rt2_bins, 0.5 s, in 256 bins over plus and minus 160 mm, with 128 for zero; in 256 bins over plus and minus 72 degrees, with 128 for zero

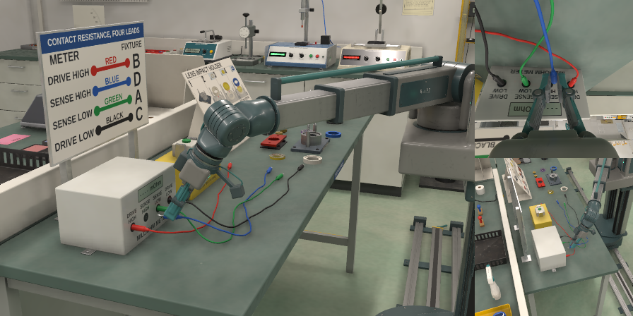R 573 695 78, 51 7 -86, -13 99 0, 11. Base. Camera 81 1657 530, 33 -90 -30, -94 -34 0

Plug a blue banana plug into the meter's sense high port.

0 136 128 123 128 128 122 255 128 128 128
